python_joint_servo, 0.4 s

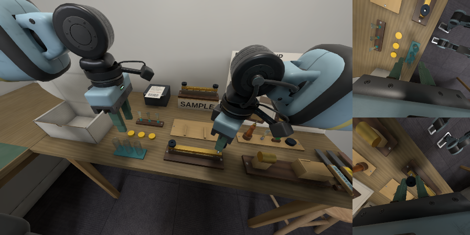R joints 132 27 -80 109 -81 100 -157, 465 -84 98, 0 0 -100, -86 51 0, 23. L joints 152 46 -95 113 112 -95 -15, 459 196 148, -1 -1 -100, -99 -12 1, 40. Torso joints 254. Base. Camera 242 13 381, 74 12 -67, 16 -99 0
right.servo_j([2.304, 0.478, -1.396, 1.896, -1.413, 1.752, -2.741])
right.gripper.move(0.023)
left.servo_j([2.646, 0.802, -1.655, 1.980, 1.956, -1.656, -0.266])
left.gripper.move(0.040)
torso.move(0.254)
base.move(0.000, 0.000, 0.000)

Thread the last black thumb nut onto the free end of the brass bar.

right.servo_j([2.287, 0.481, -1.406, 1.904, -1.433, 1.739, -2.740])
right.gripper.move(0.000)
